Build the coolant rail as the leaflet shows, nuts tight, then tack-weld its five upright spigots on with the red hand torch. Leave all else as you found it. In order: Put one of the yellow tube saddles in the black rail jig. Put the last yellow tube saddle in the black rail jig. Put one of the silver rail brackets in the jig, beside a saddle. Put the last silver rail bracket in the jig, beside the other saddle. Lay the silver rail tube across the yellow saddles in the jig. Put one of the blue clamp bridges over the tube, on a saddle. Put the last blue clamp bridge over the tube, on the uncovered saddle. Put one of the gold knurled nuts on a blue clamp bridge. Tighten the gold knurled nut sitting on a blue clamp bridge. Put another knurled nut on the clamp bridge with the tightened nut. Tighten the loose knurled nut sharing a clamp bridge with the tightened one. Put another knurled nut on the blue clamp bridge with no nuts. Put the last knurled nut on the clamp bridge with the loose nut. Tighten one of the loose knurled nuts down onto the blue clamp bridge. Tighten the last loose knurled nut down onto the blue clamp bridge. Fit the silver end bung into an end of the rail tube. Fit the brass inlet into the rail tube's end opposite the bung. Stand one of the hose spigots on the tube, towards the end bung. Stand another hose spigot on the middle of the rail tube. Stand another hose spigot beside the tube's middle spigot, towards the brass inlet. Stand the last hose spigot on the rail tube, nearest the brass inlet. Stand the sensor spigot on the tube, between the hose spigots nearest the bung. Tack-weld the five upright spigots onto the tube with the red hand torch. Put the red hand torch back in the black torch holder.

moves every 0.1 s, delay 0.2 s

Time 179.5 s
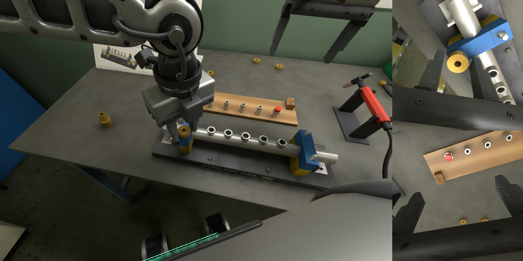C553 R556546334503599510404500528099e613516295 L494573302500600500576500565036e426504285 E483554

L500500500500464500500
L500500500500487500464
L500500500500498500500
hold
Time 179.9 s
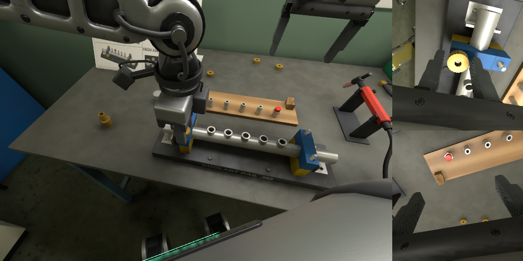C553 R556546334503599510404500528099e613515295 L495573302500600500522500598035e428498283 E483554

hold
L499500500500502500500
L499500500500519500500
L499500500500542500500
L499500500500553500500
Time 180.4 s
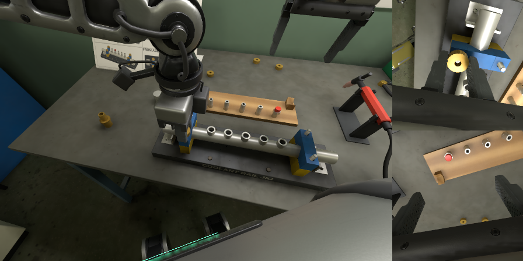C553 R556546334503599510404500528099e613515295 L495573302500600500523500597027e428498283 E483554

L499500500500555500500
L500500500500556500500
L500500500500556500500
L500500501500556500500
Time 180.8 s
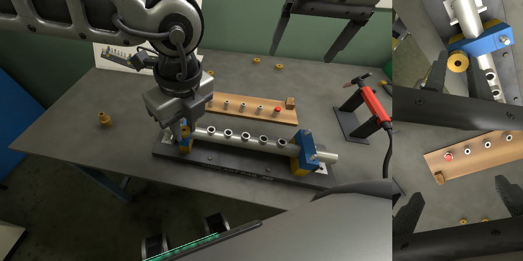C553 R556546334503599510404500528099e613515295 L494573302500600500582500557027e426503285 E483554

L500500501500556500500
L500500501500556500500
L501500501500556500500
L501500501500556500500
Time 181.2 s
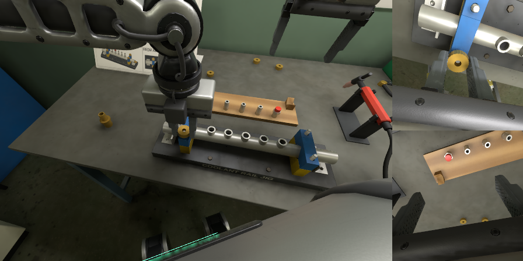C553 R556546334503599510404500528099e613515295 L494573302500600500597500475027e425508286 E483554

L501500501500556500500
L501500500500556500500e500504501
L501500500500556500500
L502500500500557500500
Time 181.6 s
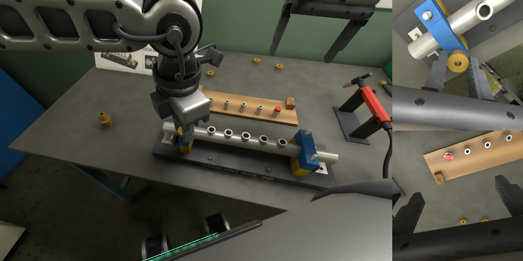C553 R556546334503599510404500528099e613515295 L494573302500600500554500416027e424513287 E483554

L502500500500557500500
L502500499500556500500
L502500499500556500500
L502500499500556500500
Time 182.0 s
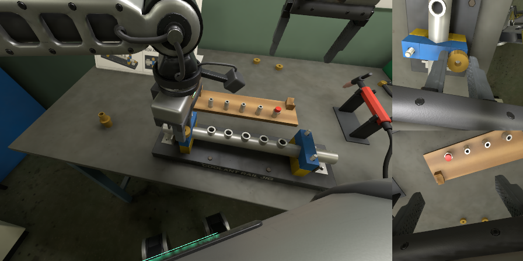C553 R556546334503599510404500528099e613515295 L494573303500600500460500408027e424515287 E483554

L501500499500556500500
L501500498499556500500
L501500498499557500500
L501500498499557500500
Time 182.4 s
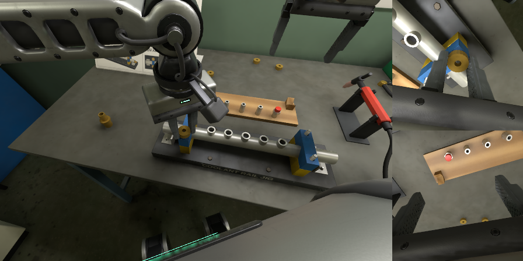C553 R556546334503599510404500528099e613515295 L494573303500600501405500470027e424518288 E483554

L500500498499556500500
L500500498500556500500
L500500498500555501500e500499500
L500500499499537501500
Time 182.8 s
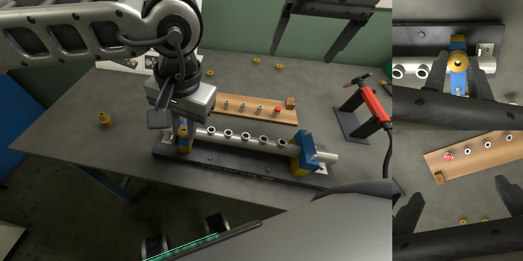C553 R556546334503599510404500528099e613515295 L494573303500600500415500553027e423521288 E483554

L499500499499514501500
hold
L499500499500500500500
hold
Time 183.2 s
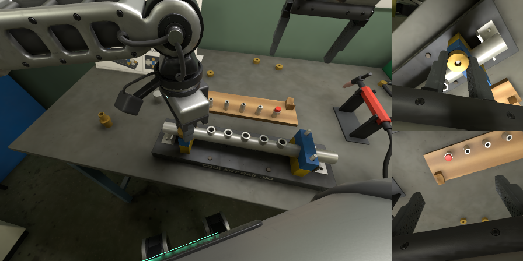C553 R556546334503599510404500528099e613515295 L495573303500600500454500589027e424521288 E483554

L500500500500500500500
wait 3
L500500500500500500510
L500500500500500500509
hold
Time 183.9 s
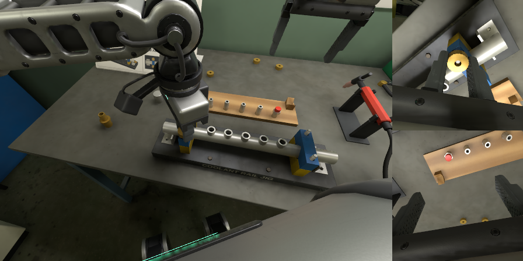C553 R556546334503599510404500528099e613515295 L495573303500600500455500589027e424521288 E483554

L500500500500485500500
L499500499500461500500
L499500499500448500500
L500499500500445500500
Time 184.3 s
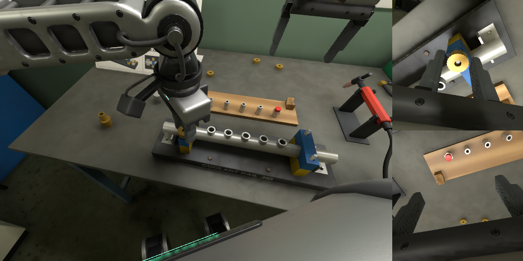C553 R556546334503599510404500528099e613515295 L495573303500600500440500580036e424521288 E483554

L500500500500444500500
L500500500500443500500
L500500500500444500500
L500500500500444500500
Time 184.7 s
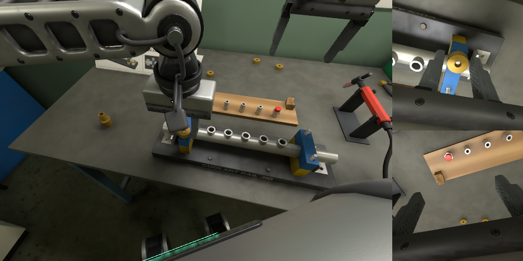C553 R556546334503599510404500528099e613515295 L494573302500600500402500519036e424519288 E483554

L500500500500444499500e498492498
L500500500500444499500
L500500500500444500500
L500500500500444500500
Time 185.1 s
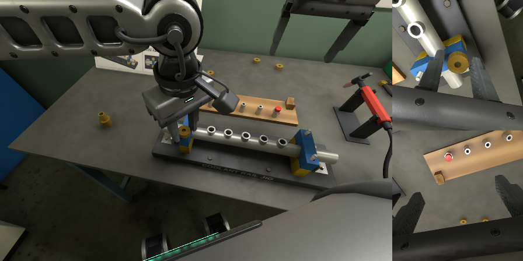C553 R556546334503599510404500528099e613515295 L494573302500600500429500429036e424516288 E483554

L500500500500444500500
L500500500500444500500
L500500500500444500500
L500499500500444500500
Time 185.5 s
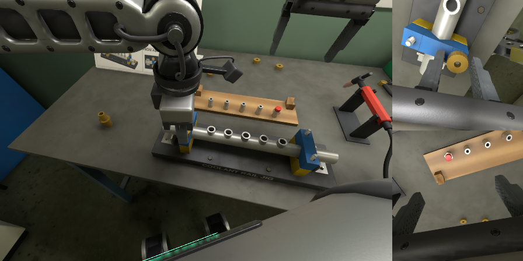C553 R556546334503599510404500528099e613515295 L494573302500600500497500400036e424514287 E483554

L500499500500444500500e501489498
L500500500500444500500
L500500499501444500500
L500501499501444500500
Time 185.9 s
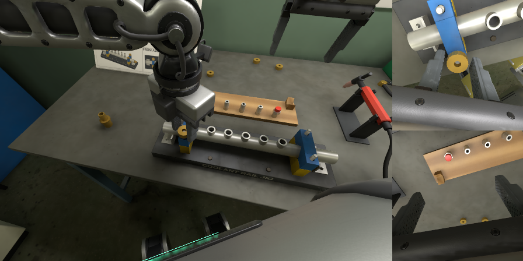C553 R556546334503599510404500528099e613516295 L494573302500600500581500441036e424510286 E483554

L500500500500444500500
L500500500500444500500
L500499500500444500500e504486496
L501500500500444499500
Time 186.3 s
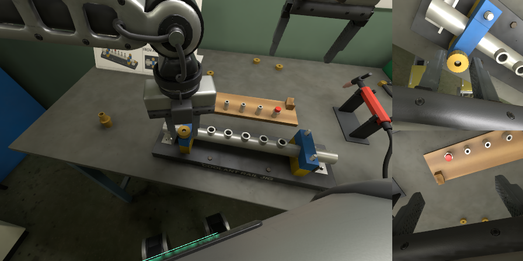C553 R556546334503599510404500528099e613515295 L494573302500600500597500523036e425506286 E483554

L501500501500444500500
L500500500500444500500
L500500500500459500500
L499500500500482500464
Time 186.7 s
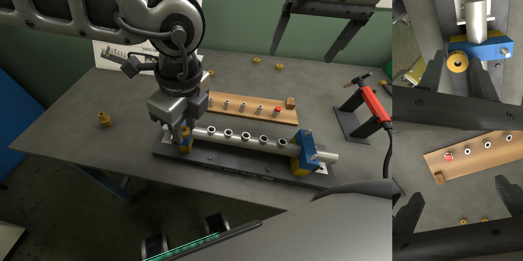C553 R556546334503599510404500528099e613515295 L495573302500600500546500589036e427500284 E483554

hold
L500500500
hold
hold
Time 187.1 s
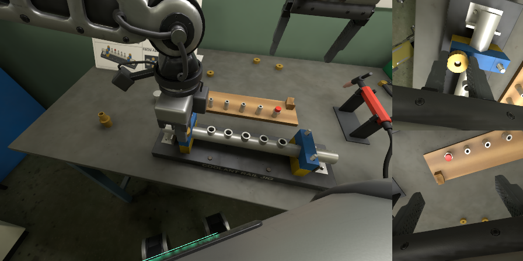C553 R556546334503599510404500528099e613515295 L494573302500600500520500598026e428498283 E483554

L500500500500515500500
L500500500500538500500
L500500500500552500500
L500500500500556500500
L500500500500556500500
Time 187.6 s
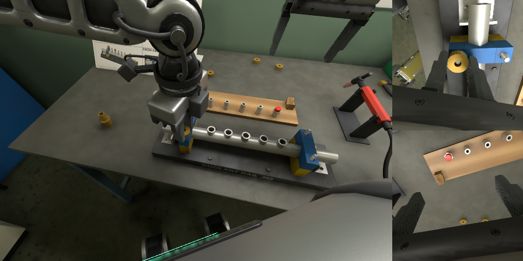C553 R556546334503599510404500528099e613515295 L494573302500600500556500583026e427500284 E483554

L500500500500556500500
L500500500500556500500
L500500500500556500500
L500500500500556501500
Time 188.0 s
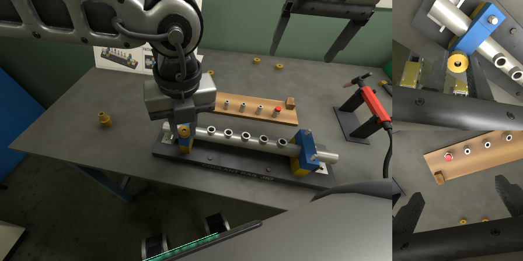C553 R556546334503599510404500528099e613515295 L494573302500600500597500523026e425506285 E483554

L500500500500556501500
L500500500500556500500
L500500500500556500500e499505501
L501500500500556500500
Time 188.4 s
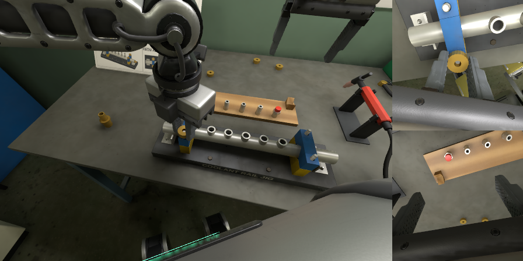C553 R556546334503599510404500528099e613515295 L494573302500600500574500433026e424510286 E483554

L501500500500556500500
L501500500500556500500
L501500500500556500500
L501500500500556500500
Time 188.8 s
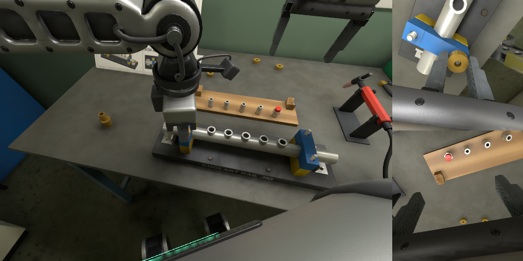C553 R556546334503599510404500528099e613515295 L494573302500600500497500400026e424513287 E483554

L501500499500556500500
L501500499500556500500
L501500499500557500500
L501500499500557500500
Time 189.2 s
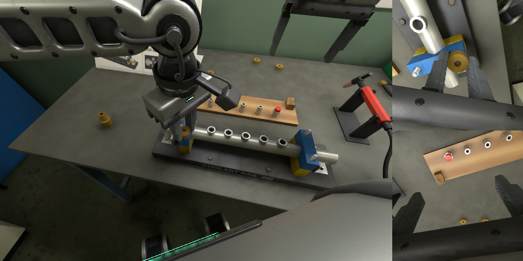C553 R556546334503599510404500528099e613515295 L494573302500600500422500437026e424517287 E483554

L501500499500556500500
L500500499500556500500e500500500
L500500499500556500500
L500500499500556500500
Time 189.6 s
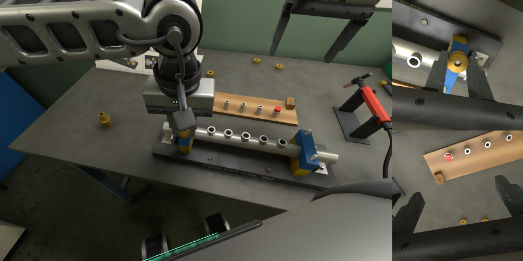C553 R556546334503599510404500528099e613515295 L494573303500600500400500507026e424520288 E483554

L500500499500556500500
L500500499500541500500
L500500499500518500500
hold
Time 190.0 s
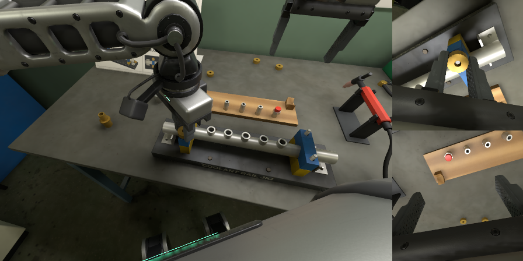C553 R556546334503599510404500528099e613515295 L494574302500600500447500585026e424521288 E483554

hold
L500500499500500500510
hold
L500500500
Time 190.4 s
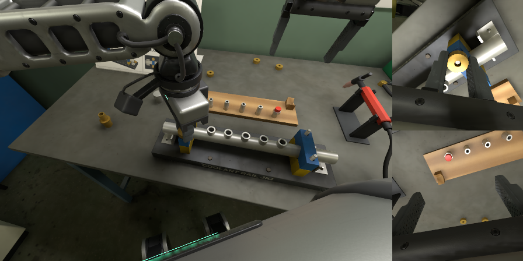C553 R556546334503599510404500528099e613515295 L494574302500600500454500589026e424521288 E483554

hold
L500500500500494500500
L500500500500474500500
L500500500500454500500
